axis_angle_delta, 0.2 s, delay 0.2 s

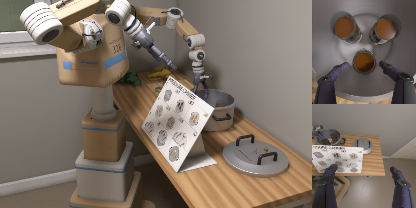R 345 -340 466, 62 26 -74, 47 -88 8, 126, tips 0 -74 146, 0 74 147. L 479 205 111, 16 -9 -98, -52 -85 -1, 74, tips 0 46 146, 0 -45 147. Base. Camera 478 -1450 801, -13 91 -40, 99 15 1

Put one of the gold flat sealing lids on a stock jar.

right position: 0.0 0.0 0.0; rotation: -0.65 -0.76 -0.01 0.1
left position: -0.6 4.6 6.1; rotation: -0.31 -0.53 0.79 9.8; gripper: 7.4; thumb: 0.0 0.0 0.0; index: 0.0 0.0 0.0
base: 0.0 0.0 0.0
